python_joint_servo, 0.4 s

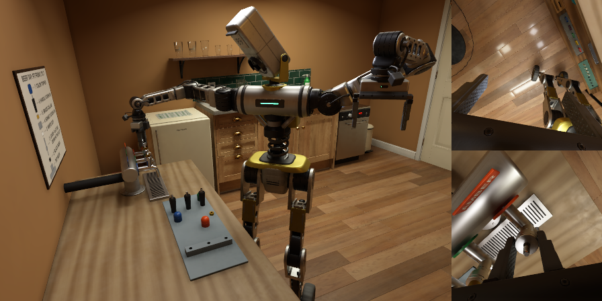R joints 83 123 -92 85 -86 83 -145, 118 -674 203, 0 0 -100, -96 -29 0, 31. L joints 1 119 20 108 124 -98 25, 331 374 423, 0 0 -100, 0 -100 0, 110. Torso joints 476. Base. Camera 1198 307 641, -85 -40 -34, -41 91 -5
right.servo_j([1.456, 2.148, -1.603, 1.487, -1.495, 1.448, -2.529])
right.gripper.move(0.031)
left.servo_j([0.011, 2.074, 0.344, 1.882, 2.163, -1.715, 0.442])
left.gripper.move(0.110)
torso.move(0.476)
base.move(0.000, 0.000, 0.000)

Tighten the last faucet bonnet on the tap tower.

right.servo_j([1.451, 2.148, -1.610, 1.489, -1.491, 1.436, -1.977])
right.gripper.move(0.000)
left.servo_j([0.011, 2.069, 0.340, 1.888, 2.158, -1.710, 0.445])
torso.move(0.479)
